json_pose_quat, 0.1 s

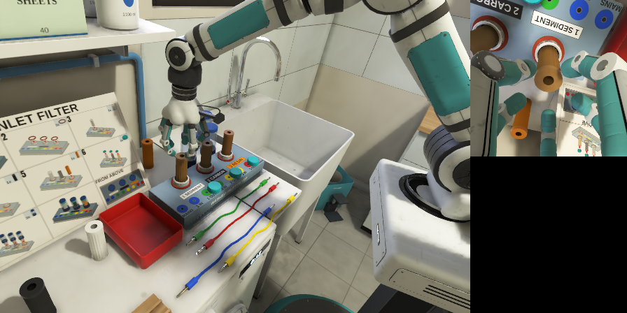R 663 19 173, 0 0 -100, 80 60 0, 52, tips 0 -34 147, 32 -11 147, 20 28 147, -20 28 147, -32 -11 146. Base. Camera 350 576 599, 23 -79 -57, -92 -36 14
{"arm": {"position": [0.663, 0.019, 0.173], "rotation": [0.002, -0.446, -0.895, 0.000], "gripper": 0.052, "thumb": [0.000, -0.034, 0.147], "index": [0.032, -0.011, 0.147], "middle": [0.020, 0.028, 0.147], "ring": [-0.020, 0.028, 0.147], "little": [-0.032, -0.011, 0.146]}, "base": [0.000, 0.000, 0.000]}

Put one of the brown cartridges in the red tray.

{"arm": {"position": [0.663, 0.019, 0.161], "rotation": [0.001, -0.446, -0.895, -0.001], "gripper": 0.050, "thumb": [0.000, -0.032, 0.147], "index": [0.030, -0.010, 0.147], "middle": [0.019, 0.026, 0.147], "ring": [-0.019, 0.027, 0.147], "little": [-0.031, -0.011, 0.146]}}
